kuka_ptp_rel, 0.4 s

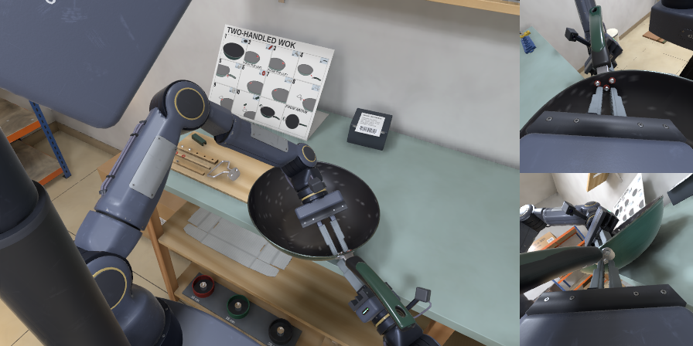R joints 67 69 36 116 59 48 39, 423 -128 56, 47 88 11, 77 -35 -54, 7. L joints -3 64 18 78 22 62 39, 448 -102 67, -44 -72 -53, -67 66 -34, 13. Torso joints 527. Base. Camera -70 -199 746, 64 38 -67, 51 -86 0

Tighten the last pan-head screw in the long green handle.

R: PTP_REL {A1 4.93, A2 1.97, A3 4.64, A4 3.81, A5 3.06, A6 -7.95, A7 -18.96}
R: GRIP(4.5)
L: PTP_REL {A1 -8.30, A2 2.81, A3 -10.78, A4 -8.74, A5 4.52, A6 13.46, A7 37.70}
L: GRIP(6.4)
